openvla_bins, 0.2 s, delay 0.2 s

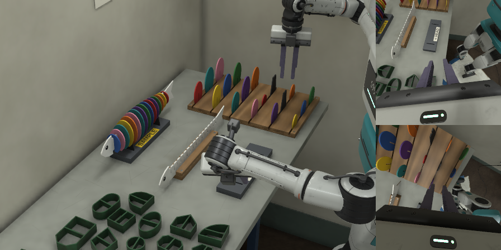R 336 -172 2053, 0 84 54, 98 10 -16, 24. L 127 138 1572, 21 30 93, 97 3 -23, 30. Base. Camera 2007, 0 -84 -54

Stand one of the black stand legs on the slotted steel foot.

130 135 150 127 138 135 47 124 133 132 133 135 136 60 128 128 128
